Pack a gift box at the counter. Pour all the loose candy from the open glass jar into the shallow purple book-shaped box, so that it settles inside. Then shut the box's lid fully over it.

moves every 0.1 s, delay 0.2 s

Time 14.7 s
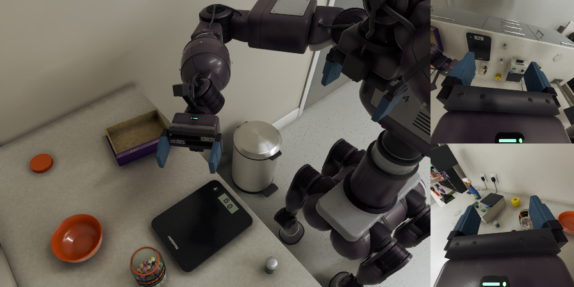C553 R487638338478501402403509522094e502649469 L559603351500600500561500420094e608588286

R498518476505519496500e502527456
R498519477506520495500e504522455
R498519478506520495500e505518454
R499519479505519496500
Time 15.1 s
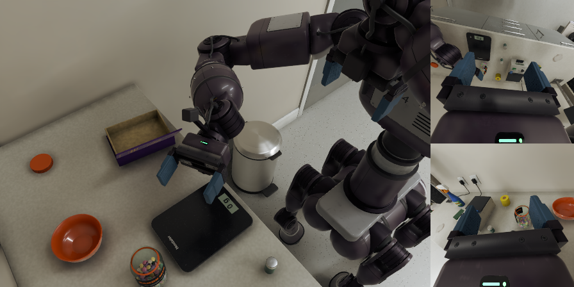C553 R486644328453509412413512548094e502663453 L559603351500600500561500420094e608588286

R499521480505519496500
R498520481506519496500
R498520483506520495500
R498520485506520496500
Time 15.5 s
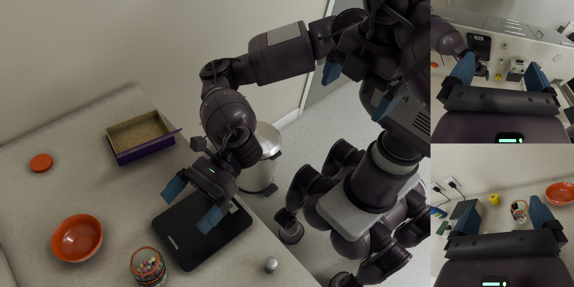C553 R485652319432519429430513570094e504670435 L559603351500600500561500420094e608588286

R498521486505519496500
R497522488505519496500
R496521490505519495500
R496520492506519495500
